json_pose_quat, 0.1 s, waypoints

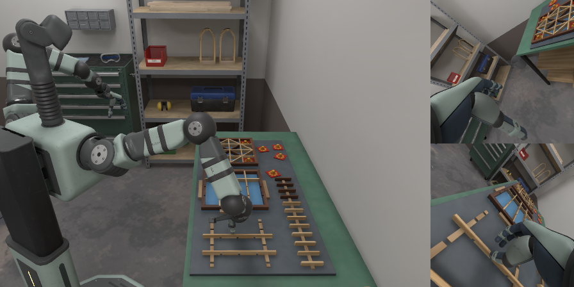R 259 -541 58, 0 0 -100, 86 50 0, 17, tips 13 25 104, 20 54 105, 5 54 106, -8 34 56. L 482 183 254, 0 0 -100, -100 0 0, 81, tips 13 10 103, 18 -89 104, 3 -89 105, -11 -90 102. Base. Camera -469 -877 834, 76 43 -48, 49 -87 1
{"right": {"position": [0.259, -0.541, 0.058], "rotation": [0.001, -0.499, -0.867, -0.001], "gripper": 0.017, "thumb": [0.013, 0.025, 0.104], "index": [0.020, 0.054, 0.105], "middle": [0.005, 0.054, 0.106], "ring": [-0.008, 0.034, 0.056]}, "left": {"position": [0.482, 0.183, 0.254], "rotation": [0.000, -0.707, 0.707, 0.001], "gripper": 0.081, "thumb": [0.013, 0.010, 0.103], "index": [0.018, -0.089, 0.104], "middle": [0.003, -0.089, 0.105], "ring": [-0.011, -0.090, 0.102]}, "base": [0.000, 0.000, 0.000]}

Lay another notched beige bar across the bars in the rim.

{"right": {"position": [0.257, -0.542, 0.052], "rotation": [0.002, -0.499, -0.867, 0.000], "gripper": 0.018}, "left": {"position": [0.482, 0.183, 0.253]}}
